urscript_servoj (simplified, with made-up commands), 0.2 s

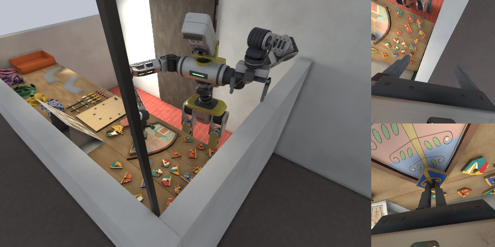R joints 91 40 -124 101 -126 55 -86, 503 -220 65, 41 -11 -91, 26 97 0, 11. L joints -13 139 35 79 136 -109 19, 377 339 539, 0 0 -100, 0 100 0, 110. Torso joints 466. Base. Camera 1062 454 960, -65 -37 -66, -49 87 -1
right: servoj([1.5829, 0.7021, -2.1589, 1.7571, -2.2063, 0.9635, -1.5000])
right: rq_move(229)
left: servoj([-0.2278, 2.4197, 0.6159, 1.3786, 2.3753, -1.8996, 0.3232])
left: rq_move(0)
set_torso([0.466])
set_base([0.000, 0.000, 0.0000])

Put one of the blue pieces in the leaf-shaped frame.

right: servoj([1.5811, 0.7006, -2.1587, 1.7536, -2.2062, 0.9620, -1.5000])
right: rq_move(255)
set_base([0.000, 0.000, -0.0002])
